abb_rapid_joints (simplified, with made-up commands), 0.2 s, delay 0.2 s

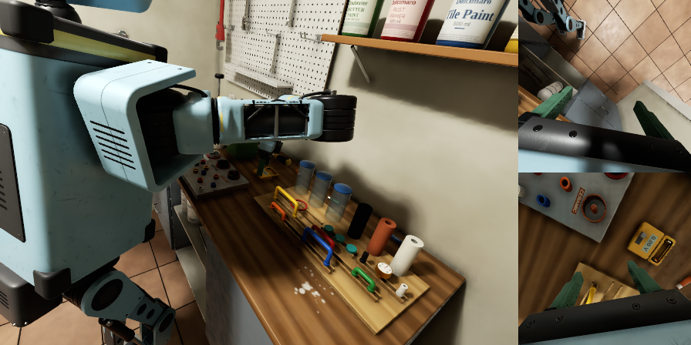R joints 110 54 -112 102 -84 70 -52, 456 -291 108, -1 10 -99, 99 13 0, 80. L joints -12 69 42 134 87 -115 32, 254 448 200, 0 -1 -100, 0 100 -1, 110. Torso joints 500. Base. Camera -287 -562 538, 81 31 -50, 42 -90 12
T_ROB_R: MoveAbsJ [109.5,54.5,-112.0,102.2,-84.0,70.0,-52.4], v10, fine, tool0;
T_ROB_R: g_MoveTo 80.0;
T_ROB_L: MoveAbsJ [-11.9,68.9,41.5,133.8,87.0,-114.6,31.7], v10, fine, tool0;
T_ROB_L: g_MoveTo 110.0;
Set_torso [500.2];
Set_base [0.0,0.0,0.0];

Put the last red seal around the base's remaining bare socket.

T_ROB_R: MoveAbsJ [110.8,63.1,-112.9,101.1,-85.5,75.0,-100.5], v300, fine, tool0;
T_ROB_L: MoveAbsJ [-11.8,68.9,41.6,133.8,87.1,-114.6,31.8], v10, fine, tool0;
Set_base [0.0,-0.1,0.0];
